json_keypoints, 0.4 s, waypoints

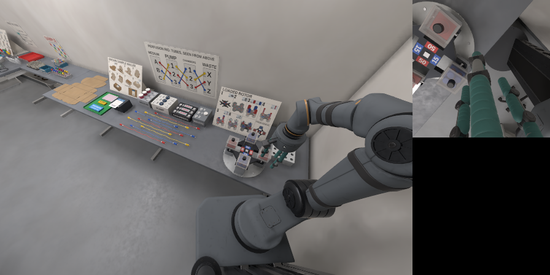R 318 -154 1057, 2 1 -100, -58 -81 -2, 60. Base. Camera 13 165 1633, 61 -3 -79, -5 -100 0
{"arm": {"points": [314.9, -154.7, 1176.9, 341.0, -121.6, 1057.6, 294.3, -186.4, 1056.2]}, "base": [0.0, 0.0, 0.000]}

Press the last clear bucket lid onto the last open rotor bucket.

{"arm": {"points": [308.7, -151.4, 1178.0, 333.2, -117.3, 1058.7, 286.4, -182.0, 1057.3]}, "base": [0.0, -0.1, 0.000]}
